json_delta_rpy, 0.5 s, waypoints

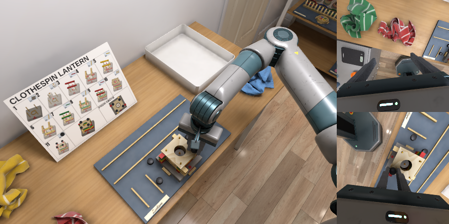R 470 -281 118, 0 0 -100, 100 -9 0, 26. L 678 244 304, 0 0 -100, 0 -100 0, 128. Base. Camera 444 99 898, 18 -52 -83, -93 -37 3

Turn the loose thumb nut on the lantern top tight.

{"right": {"position": {"x": 0.3, "y": -0.2, "z": 0.0}, "rotation": {"roll": 0.0, "pitch": 0.1, "yaw": -71.2}, "grip": 0.00}, "left": {"position": {"x": -0.2, "y": 0.3, "z": -0.5}}}
